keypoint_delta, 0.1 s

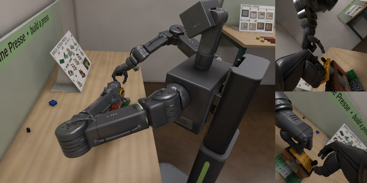R -55 568 927, -2 100 2, -99 -2 12, 29, tips 13 19 104, 20 60 105, 5 60 105, -9 34 55, -18 33 49. L -65 601 869, 1 84 54, -2 54 -84, 0, tips 17 -37 67, 15 -38 104, 5 -37 63, -9 -33 56, -19 -33 50. Base. Camera 737, 4 56 83, 100 -8 0

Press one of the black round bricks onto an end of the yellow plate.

R499499500t500500500i500500500m500500500r500499501l500500500 L500503501500501499500501499t500500500i499499500m500500501r500500500l500500500 B500500500
